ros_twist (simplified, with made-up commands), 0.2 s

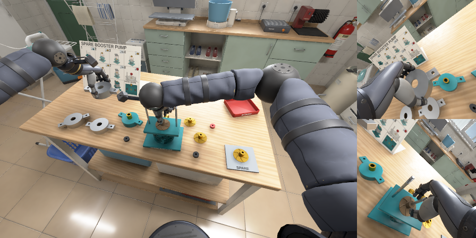R 540 17 152, 0 0 -100, 97 -24 0, 33, tips 14 23 124, 24 71 125, 6 70 125, -10 41 66, -21 39 59. L 668 266 223, 0 0 -100, -97 24 0, 81, tips 15 -1 124, 21 -97 125, 3 -98 125, -13 -94 121, -28 -93 107. Base. Head -6 48. Camera 130 -8 584, 67 -7 -74, -11 -99 0

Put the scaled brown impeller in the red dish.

right_twist: {linear: {x: 0.004, y: 0.001, z: -0.089}, angular: {x: 0.00, y: 0.00, z: 0.00}}
right_gripper: {position: 0.022}
right_thumb: {thumb_x: 0.002, thumb_y: 0.015, thumb_z: 0.000}
right_index: {index_x: 0.000, index_y: -0.012, index_z: 0.000}
right_middle: {middle_x: 0.000, middle_y: -0.013, middle_z: 0.000}
right_ring: {ring_x: 0.000, ring_y: 0.000, ring_z: 0.000}
right_little: {little_x: 0.000, little_y: 0.000, little_z: 0.000}
left_twist: {linear: {x: 0.000, y: 0.000, z: 0.000}, angular: {x: 0.00, y: 0.00, z: 0.00}}
left_gripper: {position: 0.067}
left_thumb: {thumb_x: 0.000, thumb_y: 0.000, thumb_z: 0.000}
left_index: {index_x: 0.000, index_y: 0.000, index_z: 0.000}
left_middle: {middle_x: 0.000, middle_y: 0.000, middle_z: 0.000}
left_ring: {ring_x: 0.000, ring_y: 0.000, ring_z: 0.000}
left_little: {little_x: 0.000, little_y: 0.000, little_z: 0.000}
cmd_vel: {linear: {x: 0.000, y: 0.000}, angular: {z: 0.00}}
head: {pan: 0.00, tilt: 0.00}
